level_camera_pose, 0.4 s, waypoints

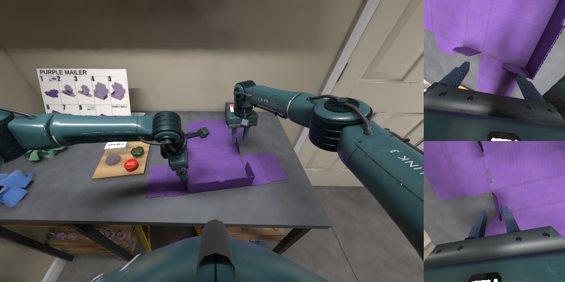R 116 450 501, 1 100 -5, -99 1 -15, 35. L -98 421 352, 1 95 32, 18 32 -93, 104. Base. Head 1 43. Camera 520, 0 68 73, 100 0 0
R529613375501600495401501485035 L476605338501595532518532407104 B500500500 E500500

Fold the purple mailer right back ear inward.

R530615376502600495401501485020 L475609338500594534518534408106 E500499
